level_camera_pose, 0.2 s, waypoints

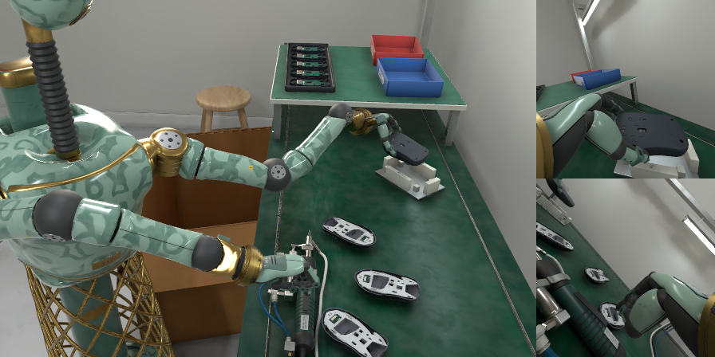R 69 610 577, 46 89 3, 89 -46 6, 0, tips 18 37 68, 14 40 105, 5 37 62. L 326 572 1048, 64 76 -8, -38 22 -90, 44, tips 12 -1 105, 12 -77 105, 6 -38 53. Camera 693, 0 55 84, 100 -1 0
R517653394546589503589454506000t500500500i500500500m500500500 L581643512564576492462522410044t500500500i500500500m500500500

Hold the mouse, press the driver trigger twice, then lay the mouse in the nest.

Rt501501500i500500501 L584643514565576490459523412028t501467496i503531497
